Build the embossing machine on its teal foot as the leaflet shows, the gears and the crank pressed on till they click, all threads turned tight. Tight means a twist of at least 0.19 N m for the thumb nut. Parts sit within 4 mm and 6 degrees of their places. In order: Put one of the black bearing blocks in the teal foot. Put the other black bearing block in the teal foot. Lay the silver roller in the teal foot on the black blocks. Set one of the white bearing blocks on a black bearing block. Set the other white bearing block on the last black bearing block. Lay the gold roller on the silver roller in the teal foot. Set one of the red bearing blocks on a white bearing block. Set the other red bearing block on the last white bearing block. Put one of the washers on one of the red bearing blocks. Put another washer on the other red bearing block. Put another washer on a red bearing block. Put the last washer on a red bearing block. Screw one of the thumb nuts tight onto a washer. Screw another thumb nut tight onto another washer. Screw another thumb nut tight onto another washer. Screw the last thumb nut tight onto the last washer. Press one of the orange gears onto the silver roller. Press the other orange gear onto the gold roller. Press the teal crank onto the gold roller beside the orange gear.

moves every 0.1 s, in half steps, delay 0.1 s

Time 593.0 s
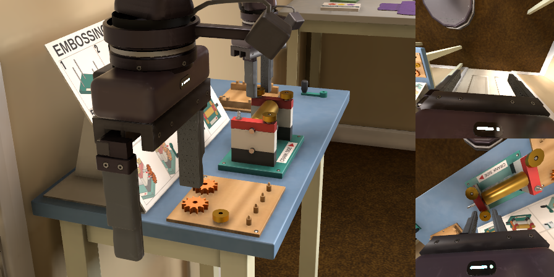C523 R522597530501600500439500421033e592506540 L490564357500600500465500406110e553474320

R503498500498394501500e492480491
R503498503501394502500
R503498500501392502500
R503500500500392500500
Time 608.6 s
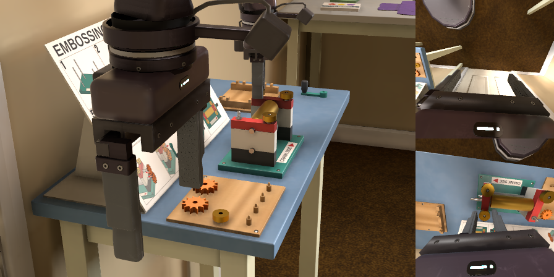C523 R522597530501600500495500400033e592502539 L490564357500600500465500406110e553474320

R503500500500392500500e489480488
R501498502500392500500
R502498499500392500500e495494494
R503498500500394500500e497510500
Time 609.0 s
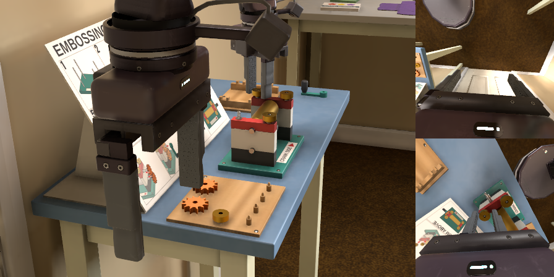C523 R522597530501600500570499428033e591498537 L490564357500600500465500406110e553474320

R504498502500392500500
R503498500500392500500e496502498
R502500499500392500500
R503500500500392500500e495502497
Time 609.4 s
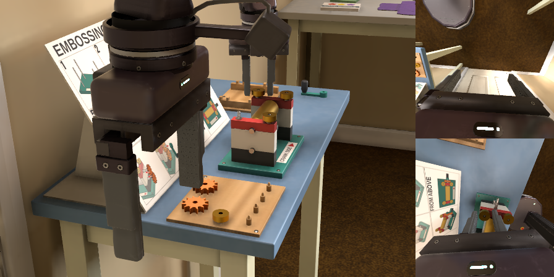C523 R522597530501600500600499502033e591499537 L490564357500600500465500406110e553475320

R503498500498392501500
R503498500498394501500e497506500
R501498502501394502500
R503500500500392500500e495504497
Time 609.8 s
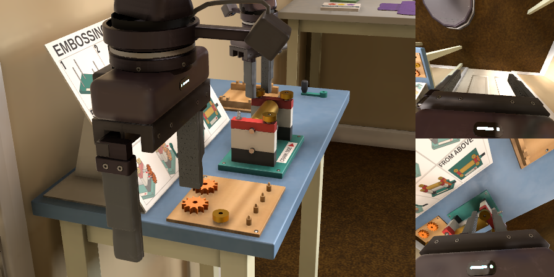C523 R522597530500600500566500575033e591498537 L490564357500600500465500406110e553475320

R503498500500392500500
R503500500500392500500e496504498
R502498499500392500500e497506500
R503500500500392500500e496504498
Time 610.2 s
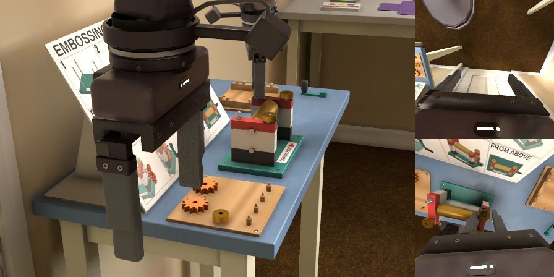C523 R522597530500600500490500599033e591498537 L490564357500600500465500406110e553475320

R501500502500392500500e496504498
R503498500500394500500
R503498500500398500500e493500495
R503498500500422500500e497508500
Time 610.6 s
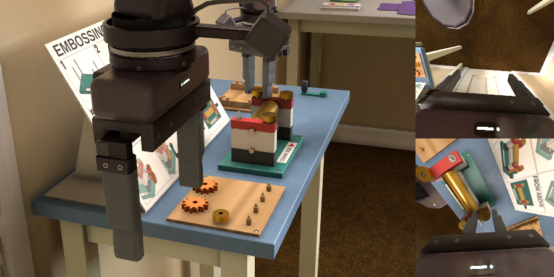C523 R522597530500600500420500560033e591498537 L490564357500600500465500406110e553474320

R504500502500452500500
R503500500500478500500
R503498500500494500500
hold
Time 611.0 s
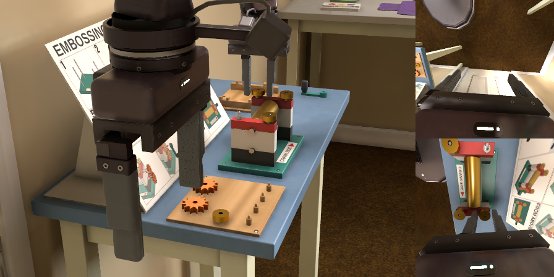C523 R522597530500600500403500523033e591498537 L490564357500600500465500406110e553475320

R503498500500500500484
hold
hold
hold
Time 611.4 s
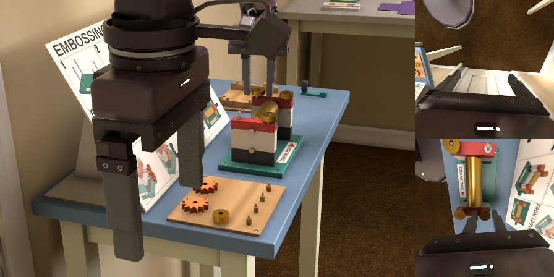C523 R522597530500600500403500522029e591498537 L490564357500600500465500406110e553475320

R503500500
hold
R503500500500508500492
R503500500498544501500
R503500500498582501500
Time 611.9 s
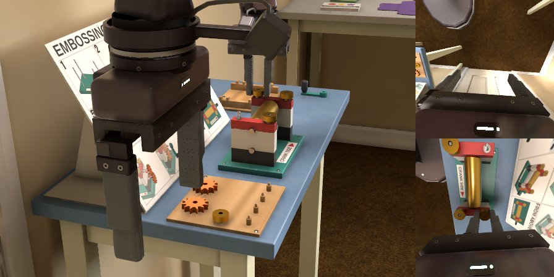C523 R522597530500600500403500525023e591498537 L490564357500600500465500406110e553475320

R503500500500598500500
R503500500500602500500
R503500500500602500500
R503500500500602500500
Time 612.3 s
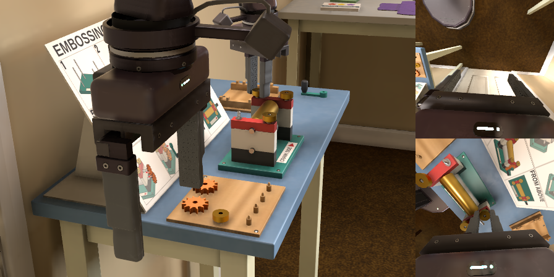C523 R522597530500600500441500581023e592503539 L490564357500600500465500406110e553475320

R503500500500602500500e496506498
R503500500500602500500e493498495
R503500500500602500500
R503500500500602500500e495502497
